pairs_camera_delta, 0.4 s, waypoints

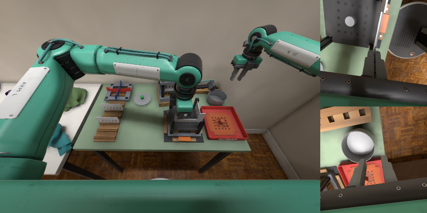R 413 -155 635, 0 63 77, 100 1 -1, 30. L 78 36 475, 1 64 77, -2 77 -64, 1. Base. Head 0 50. Camera 575, 0 -64 -77

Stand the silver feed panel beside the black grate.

R: position x=+0 y=+0 z=+0 rotation rx=+0.4 ry=-0.1 rz=+0.1 | L: position x=+0 y=+23 z=+28 rotation rx=-0.1 ry=-0.5 rz=+0.3 grip=-1 | base forward=+0 left=+0 turn_left=+0.0
